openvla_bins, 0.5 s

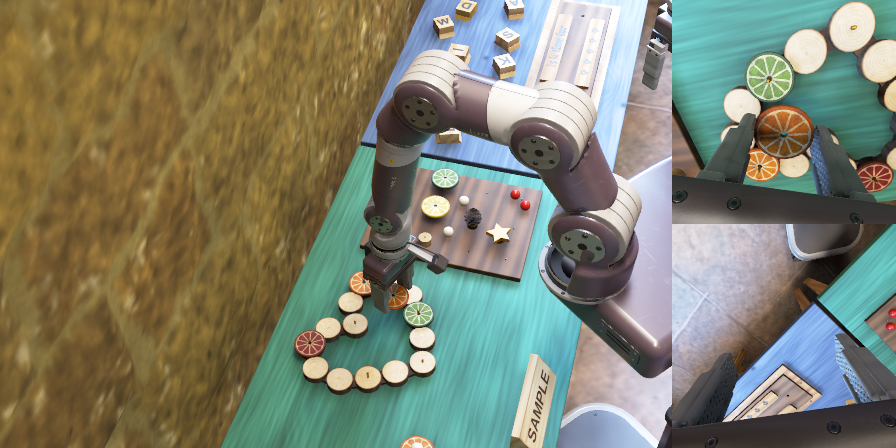R 600 -278 1649, 7 66 75, -83 46 -33, 94. L 100 121 1614, 8 65 76, -65 61 -46, 54. Base. Camera 1376, -7 -66 -75

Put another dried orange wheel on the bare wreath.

128 128 128 128 128 128 255 98 193 82 130 143 145 142 128 128 128
